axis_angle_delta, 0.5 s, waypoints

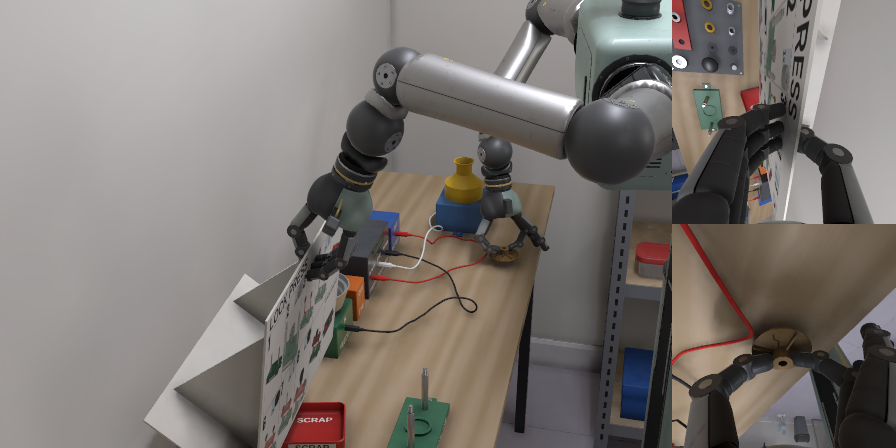R 238 -329 26, -13 22 -97, -93 -36 4, 17, tips 0 -19 129, 23 88 140, 0 15 131, -23 89 139. L 550 419 399, 41 -5 -91, 90 -11 42, 0, tips 0 9 144, 23 -7 146, 0 -7 146, -23 -7 146. Base. Camera 336 1607 1056, 13 -89 -44, -99 -13 -4

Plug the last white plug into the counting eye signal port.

right position: 0.0 0.0 -1.9; rotation: -0.96 -0.27 0.02 0.2; gripper: 0.1; thumb: 0.0 0.2 -0.1; index: 0.0 0.1 0.0; middle: 0.0 -0.5 -0.3; ring: 0.0 0.1 0.0
left position: 0.0 0.0 0.1; rotation: -0.21 -0.98 -0.02 0.3; thumb: 0.0 -2.5 -1.6; index: 0.0 1.2 -0.6; middle: 0.0 1.2 -0.6; ring: 0.0 1.2 -0.6
base: 0.0 0.0 0.0
